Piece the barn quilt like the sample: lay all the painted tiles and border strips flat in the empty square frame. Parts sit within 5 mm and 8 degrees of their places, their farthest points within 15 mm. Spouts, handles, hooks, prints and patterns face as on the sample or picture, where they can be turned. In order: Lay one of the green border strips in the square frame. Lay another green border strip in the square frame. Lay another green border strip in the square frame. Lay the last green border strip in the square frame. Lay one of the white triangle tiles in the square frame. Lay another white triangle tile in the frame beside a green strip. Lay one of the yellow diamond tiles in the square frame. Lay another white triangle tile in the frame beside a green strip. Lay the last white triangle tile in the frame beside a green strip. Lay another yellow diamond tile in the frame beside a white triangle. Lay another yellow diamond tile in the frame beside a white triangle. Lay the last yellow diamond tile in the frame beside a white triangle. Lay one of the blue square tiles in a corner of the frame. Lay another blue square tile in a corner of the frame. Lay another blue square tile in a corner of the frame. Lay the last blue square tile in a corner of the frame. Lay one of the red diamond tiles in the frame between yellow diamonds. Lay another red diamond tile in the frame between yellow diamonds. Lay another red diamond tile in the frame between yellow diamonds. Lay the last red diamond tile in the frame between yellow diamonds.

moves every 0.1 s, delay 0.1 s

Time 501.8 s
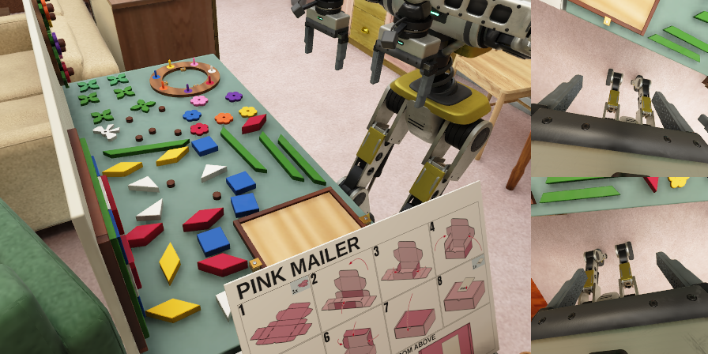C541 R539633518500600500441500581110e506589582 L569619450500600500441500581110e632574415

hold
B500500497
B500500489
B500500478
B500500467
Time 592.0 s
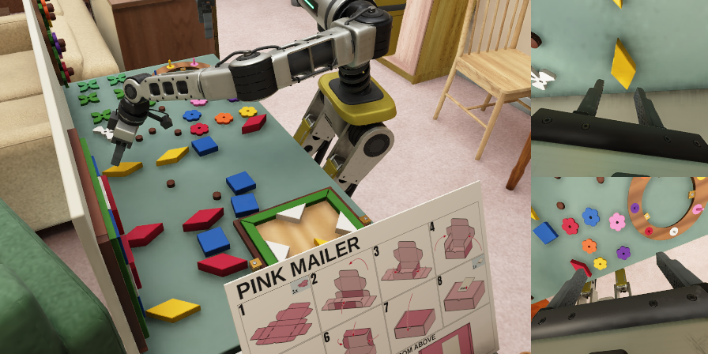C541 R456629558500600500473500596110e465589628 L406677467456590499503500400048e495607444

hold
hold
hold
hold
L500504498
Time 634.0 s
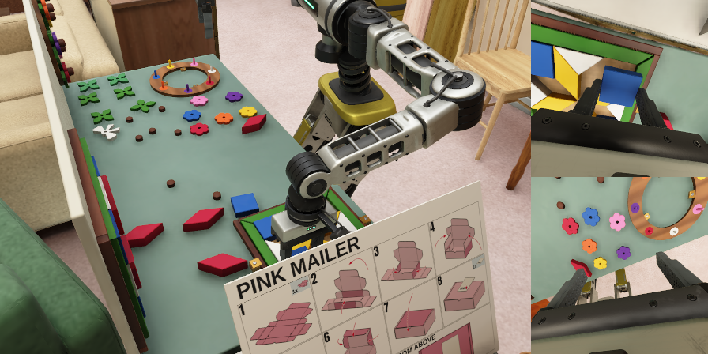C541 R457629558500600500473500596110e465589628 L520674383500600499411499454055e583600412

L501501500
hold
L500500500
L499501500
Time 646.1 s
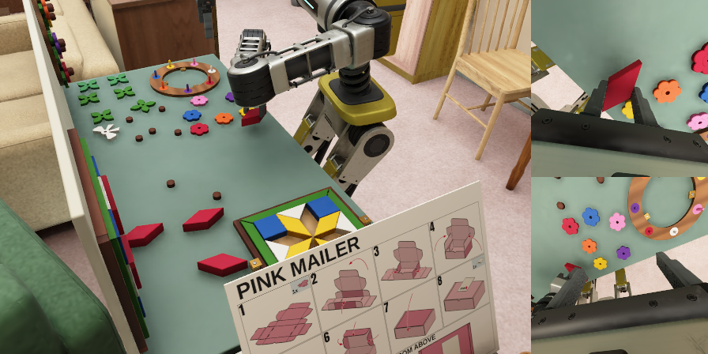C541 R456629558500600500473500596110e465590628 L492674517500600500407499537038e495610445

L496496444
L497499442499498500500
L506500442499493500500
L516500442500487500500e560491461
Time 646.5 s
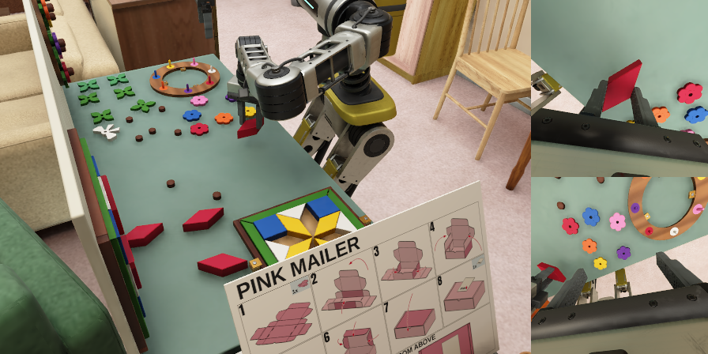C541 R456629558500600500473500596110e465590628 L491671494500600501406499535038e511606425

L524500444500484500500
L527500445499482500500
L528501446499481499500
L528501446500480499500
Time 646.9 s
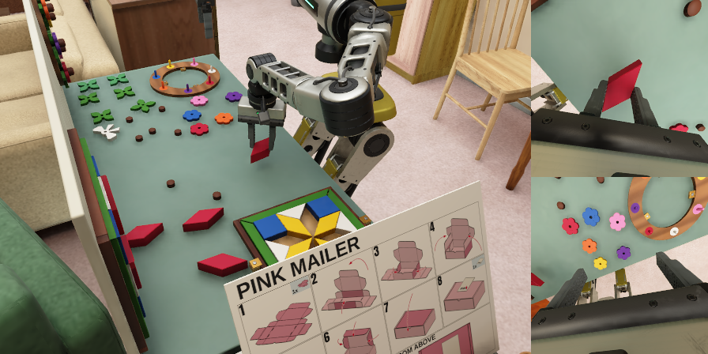C541 R456629558500600500473500596110e465589628 L500671469499600501401499513038e541603410

L529500446500481499500
L528499445499481500500
L528500445499481500500
L528500446499481499500
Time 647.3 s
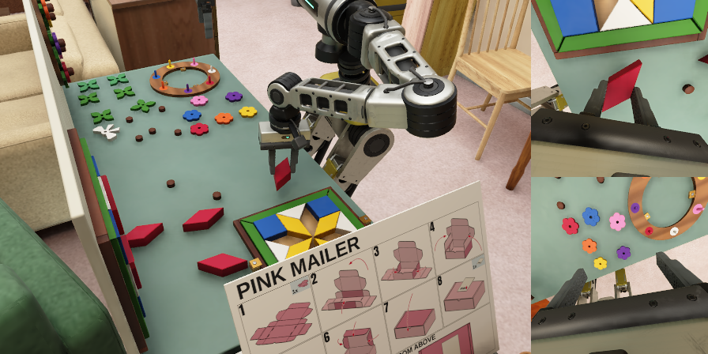C541 R456629558500600500473500596110e465589628 L513671445499600501401499484038e575601410

L526501450499482499500e544499517
L522503457500485500500e533501515
L515506471500490500500e518500509
L508509485499495500500e506499502
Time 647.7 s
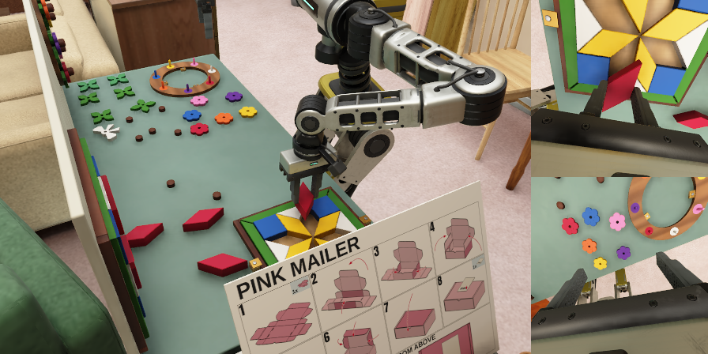C541 R456629558500600500473500596110e465590628 L525671423500600500409500458038e595600418

L502507494499498500500e500500499
Le499500499
hold
L500500501
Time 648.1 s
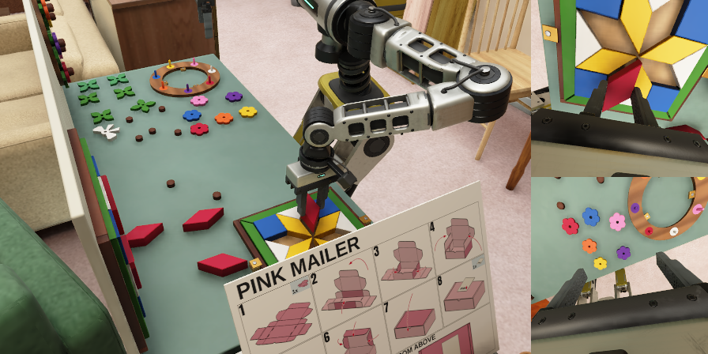C541 R456629558500600500473500596110e465589628 L527674419500600500411500454038e597600419

hold
L500502501
L501505501500501500500
L501510501
L500514500
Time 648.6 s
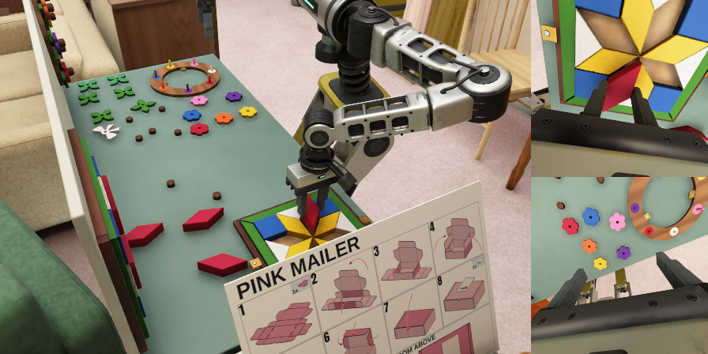C541 R456629558500600500473500596110e465589628 L527676420500600500411500455038e596600418

L500512500
L500508500
L500504500
L500502500500500500510
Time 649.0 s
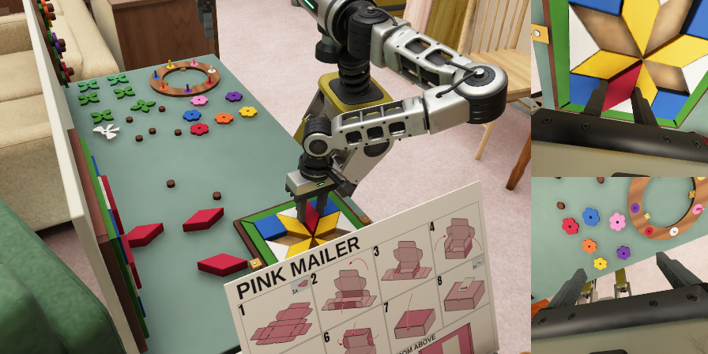C541 R456629558500600500473500596110e465589628 L527680420500600500411500455038e595600417

L500501500500500500505
hold
hold
hold
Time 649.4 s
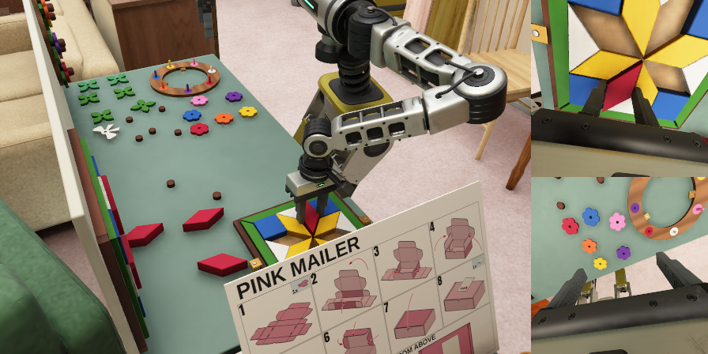C541 R456629558500600500473500596110e465589628 L527681420500600500411500455043e594600417

hold
L499499500
L498493500
L493486499500502500500
L478485497499508499500
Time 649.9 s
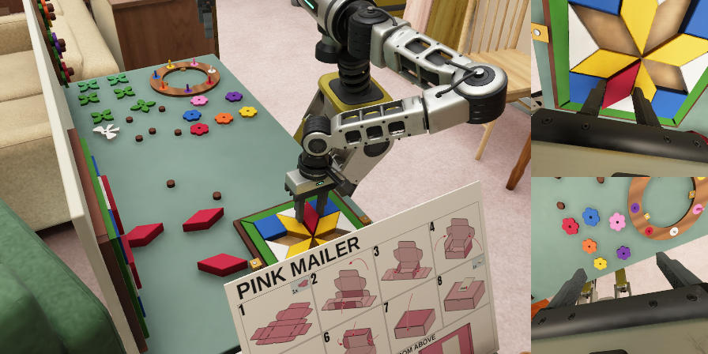C541 R456629558500600500473500596110e465589628 L526679420500600500411500455043e594600417

L461488495497513498506
L448493493496517498500
L441497493495519499500
L438500493495520500500
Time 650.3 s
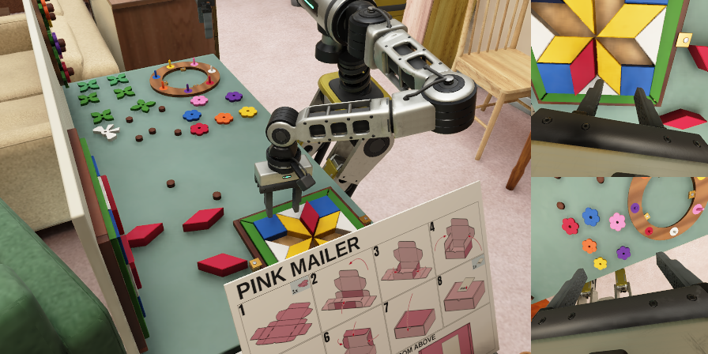C541 R456629558500600500473500596110e465589628 L508674417501600495403500475049e580601411

L438500493495520500500e438501495
L437500492495520500500e440498500
L437500492495520501500
L437500492495520501500
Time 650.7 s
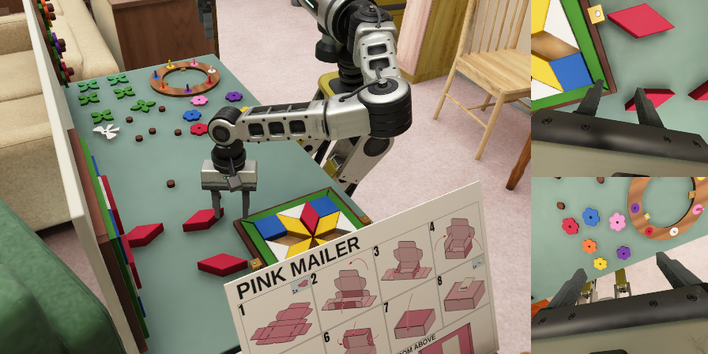C541 R456629558500600500473500596110e465589628 L480674413500599488400500506049e552601408

L437499492494521502500
L437500492494521502500
L437500492495520502500
L441501493496518503500
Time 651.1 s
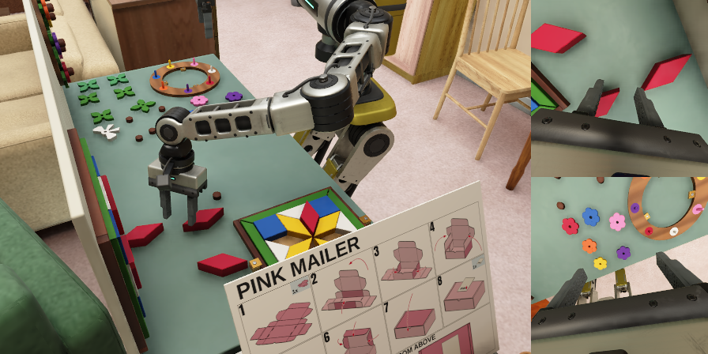C541 R456629558500600500473500596110e465589628 L452674410493598481407501537049e529603414

L450504493496516503500
L467508495497511502500
L484511497498506501500
L495508497499502501500
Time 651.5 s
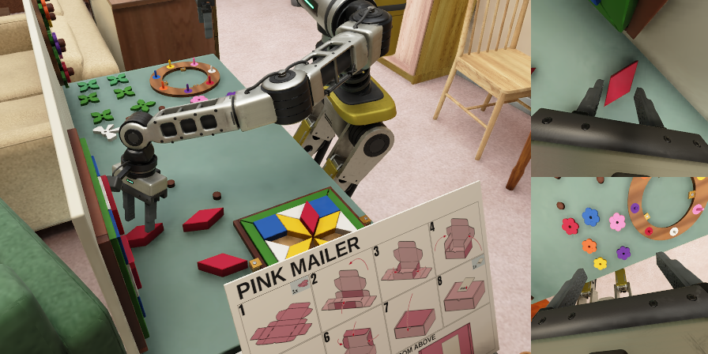C541 R456629558500600500473500596110e465589628 L433677408487597479416501555049e511607425

hold
hold
hold
hold
hold
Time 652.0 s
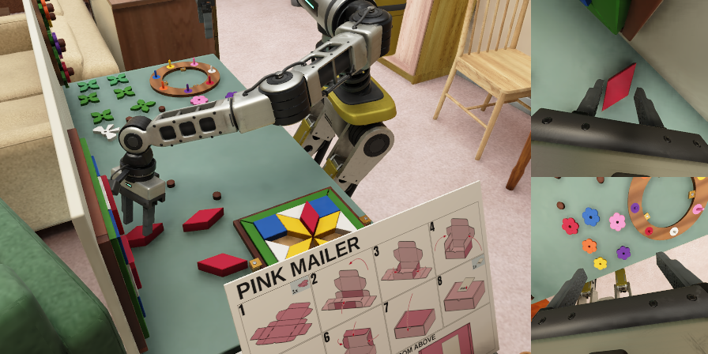C541 R456629558500600500473500596110e465589628 L433678408486597479417500556049e510608426

L500504499
L499508498
L499510499
L500509500
L500506500
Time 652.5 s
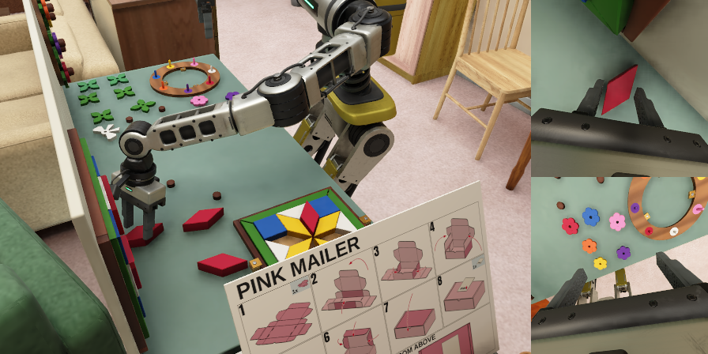C541 R456629558500600500473500596110e465589628 L433681407486597479417500556049e510609427

L500503500500500500460
L500501500500500500460
L500500500500500500461
hold
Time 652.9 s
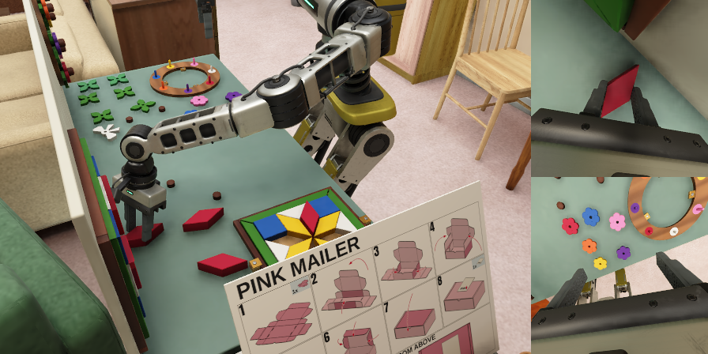C541 R456629558500600500473500596110e465589628 L433683407486597479417500555038e509610427

L500499500
L500492500
L501484500
L505475499500498500500
L512471498500496500500
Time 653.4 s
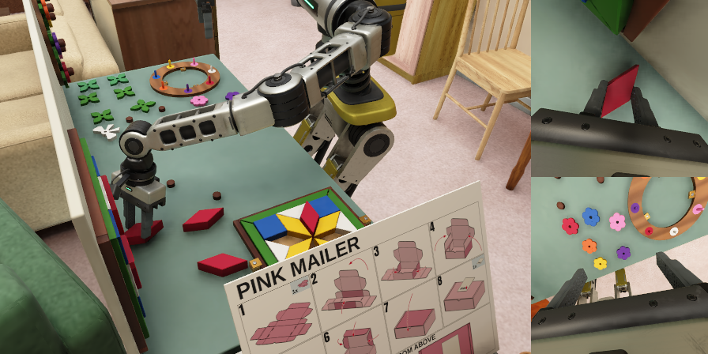C541 R456629558500600500473500596110e465589628 L433679407486597479417500556038e510609426

L529478495500491500500e526481479
L546488491500486500500e540486473
L556495489501482500500e548491473
L561499489501480500500
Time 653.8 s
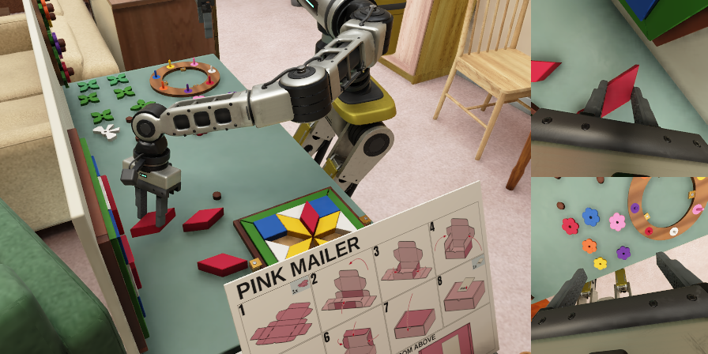C541 R456629558500600500473500596110e465589628 L445670405488596476410500544038e522601417

L562500489500480499500
L563500489500480499500
L563500489500480500500
L563500489500480500500
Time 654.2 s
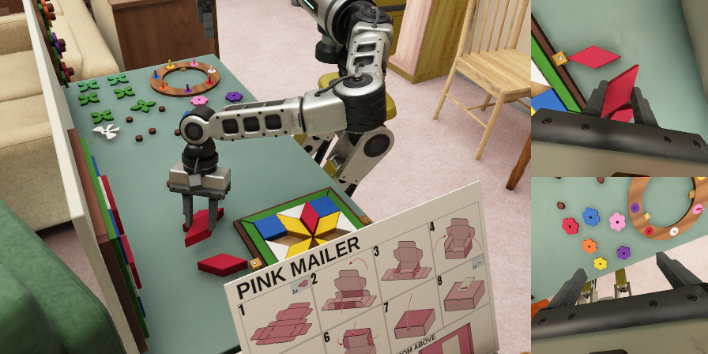C541 R456629558500600500473500596110e465590628 L472669400496597474401500515038e545600409

L562500489501480499500
L562500489500480499500
L562500489500481499500
L561500489500481500500
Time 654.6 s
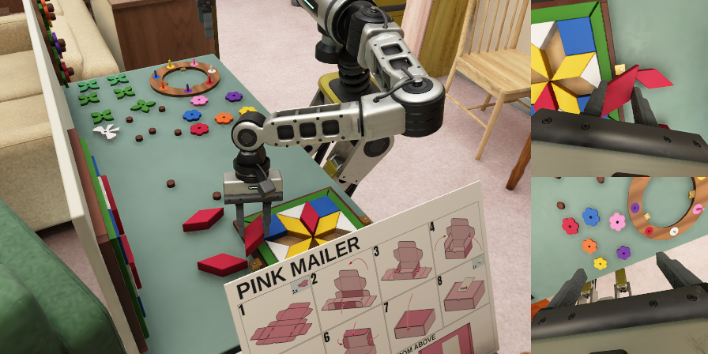C541 R456629558500600500473500596110e465590628 L500669396503597474401499485038e569601409

L558500490500482500500
L551502492500484499500
Re500499500 L534506495500489499500e524503511
L517509497500494500500
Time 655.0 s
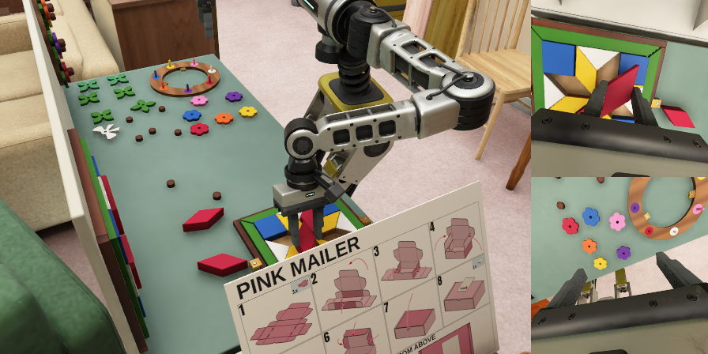C541 R457629558500600500473500596110e465590628 L525669392510597476409499459038e589601415

L506506499
hold
L500500500
hold
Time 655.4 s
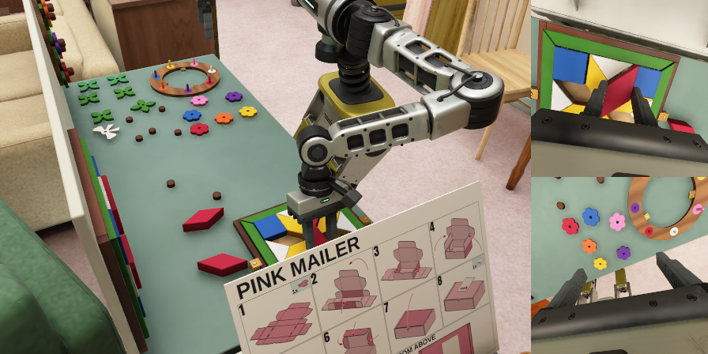C541 R456629558500600500473500596110e465589628 L530672391511597477411499454038e593602416

hold
L499502500
L499505501
L499510501
L499515500
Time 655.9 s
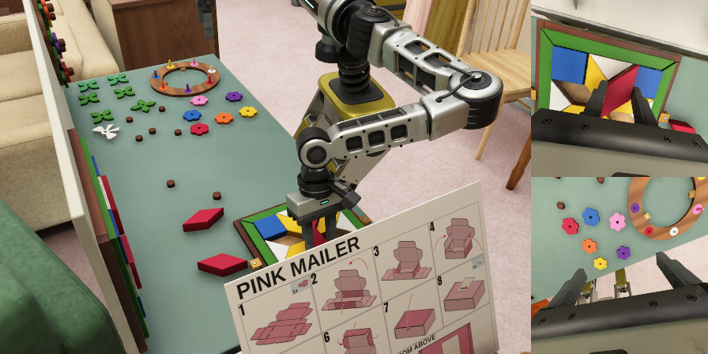C541 R456629558500600500473500596110e465589628 L530674391511597477411499454038e592602416

L500513500
L500509500
L500508500
L501507499
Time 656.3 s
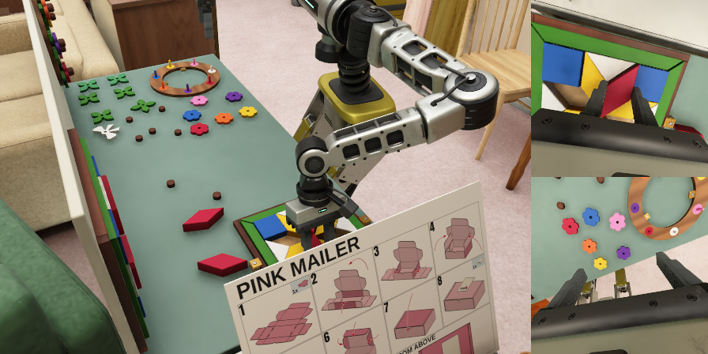C541 R456629558500600500473500596110e465589628 L530679391512597477411500454038e590601415

L500504499
L500502500500500500510
L500501500500500500505
L500499500
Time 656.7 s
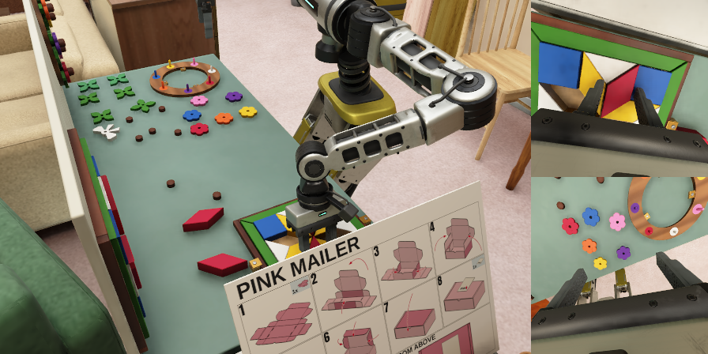C541 R456629558500600500473500596110e465589628 L530681391511597477411500454046e590601415

L498493500500499500500
L493487500501497500500
L478485500503491502500
L463488499505483503506
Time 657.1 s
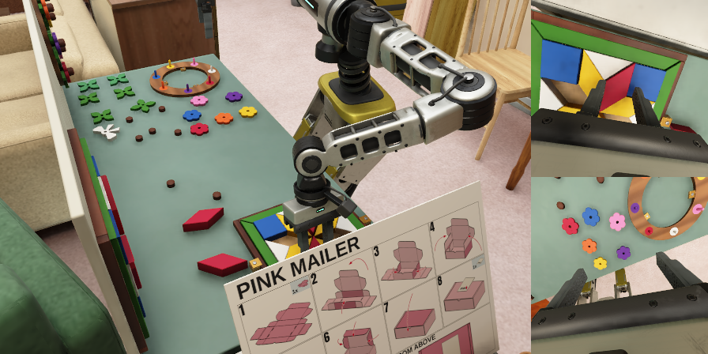C541 R457629558500600500473500596110e465589628 L527677391512597479413500451043e589601415

L450494498506478504500
L442498498507475506500
L440500498506474507500
L440501498505474507500
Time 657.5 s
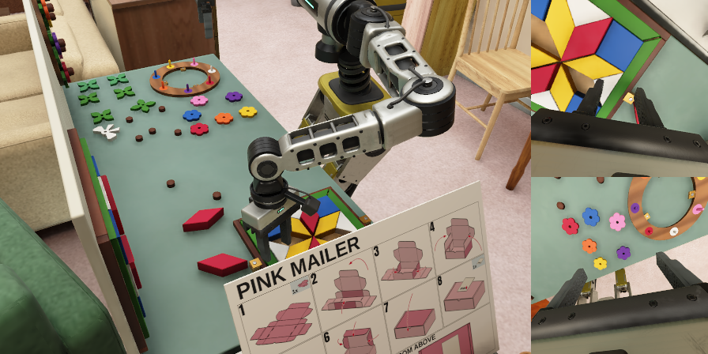C541 R456629558500600500473500596110e465589628 L504674390510599492435500424049e570601409

L445502498504476507500e453500500
L453505498503480506500e460500503
L470509498502488505500
L486511499501494503500
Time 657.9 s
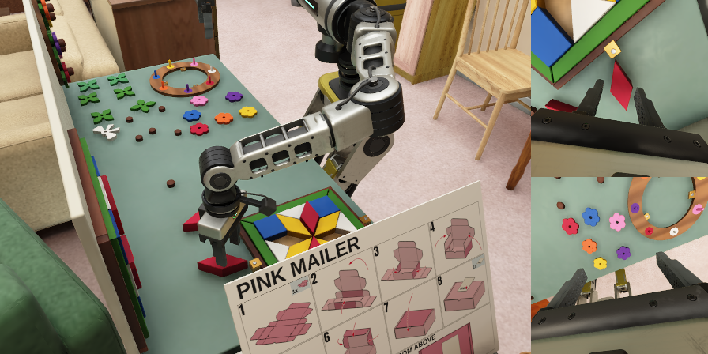C541 R456629558500600500473500596110e465589628 L482676389502600500464501407049e549601409

L497508499
hold
hold
hold
L501503499
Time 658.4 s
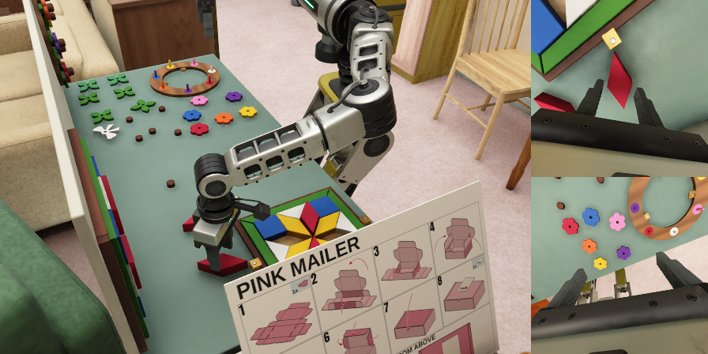C541 R456629558500600500473500596110e465589628 L480679389500600501467501406049e546602409

L501507499
L501509500
L500509500
L500506500
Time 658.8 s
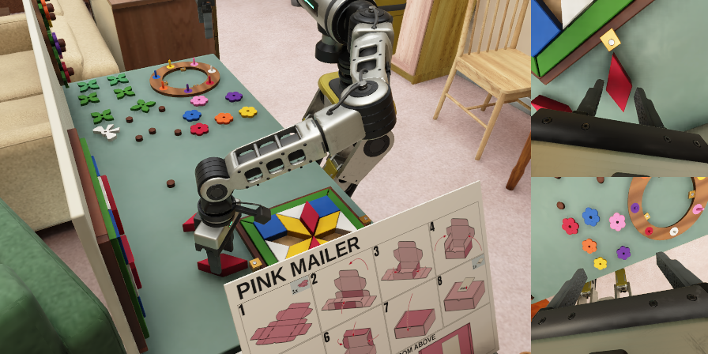C541 R456629558500600500473500596110e465589628 L480681389500600501467501406049e545603409

hold
hold
L500500500500500500460
L500500500500500500460
